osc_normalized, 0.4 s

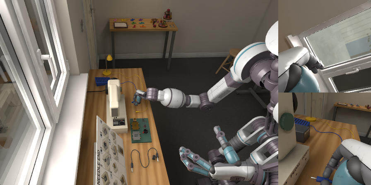R 697 -482 34, 41 -4 -91, -3 -100 3, 0, tips 25 42 133, 27 67 136, 9 54 81. L 574 309 592, 37 -93 6, -90 -33 28, 119, tips 21 14 152, 30 -130 154, 6 -130 154. Base. Camera 858 674 1136, -13 -75 -65, -99 12 5

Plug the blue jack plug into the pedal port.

[0.027, 0.009, 0.001, 0.004, -0.002, -0.017, 1.00, -0.002, -0.022, 0.009, 0.000, 0.020, 0.008, 0.000, 0.003, -0.007, 0.000, 0.000, 0.000, 0.000, 0.000, 0.000, -1.00, 0.000, 0.000, 0.000, 0.000, 0.000, 0.000, 0.000, 0.000, 0.000, 0.000, 0.000, 0.000]
